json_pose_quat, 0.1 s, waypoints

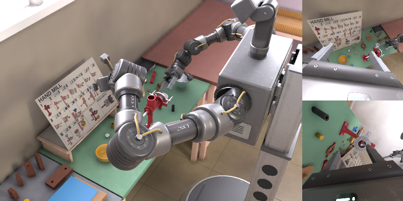R 469 -134 820, 2 94 -34, -65 27 71, 80. L 511 272 1117, 60 -45 -66, -60 -80 0, 110. Base. Camera -105 1089 1908, 36 -67 -65, -88 -47 0
{"right": {"position": [0.469, -0.134, 0.820], "rotation": [0.207, -0.282, 0.770, 0.534], "gripper": 0.080}, "left": {"position": [0.511, 0.272, 1.117], "rotation": [0.131, 0.863, -0.290, 0.393], "gripper": 0.110}, "base": [0.000, 0.000, 0.000]}

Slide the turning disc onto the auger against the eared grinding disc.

{"right": {"position": [0.484, -0.152, 0.809], "rotation": [0.163, -0.265, 0.854, 0.418]}, "left": {"position": [0.511, 0.272, 1.116]}}
